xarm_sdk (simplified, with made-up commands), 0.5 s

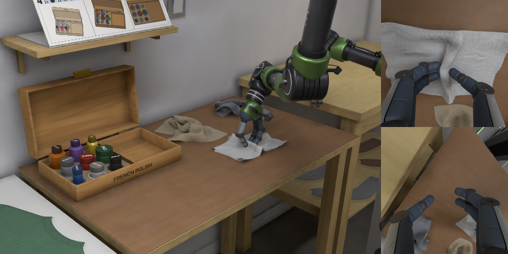R 402 -227 933, -1 0 -100, -77 64 0, 40, tips 0 -29 146, 12 28 146, -12 28 147. L 438 62 835, 0 0 -100, -1 100 0, 17, tips 0 17 143, 12 -17 145, -12 -17 145. Base. Camera -589 1193 1527, 70 -60 -39, -64 -77 1
right.set_servo_cartesian([401.6, -227.5, 933.2, 179.9, -0.4, -130.1])
right.set_gripper_position(268)
right.move_thumb(0.0, -29.0, 145.5)
right.move_index(11.5, 27.6, 146.3)
right.move_middle(-11.5, 28.0, 146.7)
left.set_servo_cartesian([438.3, 61.7, 835.4, 179.9, 0.2, -179.6])
left.set_gripper_position(112)
left.move_thumb(0.0, 16.7, 142.9)
left.move_index(11.5, -17.2, 144.6)
left.move_middle(-11.5, -16.8, 144.7)
base.move(0.0, 0.0, 0.0)

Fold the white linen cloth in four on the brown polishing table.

right.set_servo_cartesian([401.8, -227.3, 933.0, 179.9, -0.4, -130.1])
right.set_gripper_position(269)
right.move_thumb(0.0, -29.1, 145.5)
right.move_index(11.5, 27.7, 146.3)
right.move_middle(-11.5, 27.9, 146.6)
left.set_servo_cartesian([438.1, 62.8, 833.4, 179.7, 0.0, -179.7])
left.set_gripper_position(0)
left.move_thumb(0.0, 3.1, 139.0)
left.move_index(11.5, -6.2, 142.3)
left.move_middle(-11.5, -5.7, 142.3)
base.move(0.0, -0.2, 0.0)
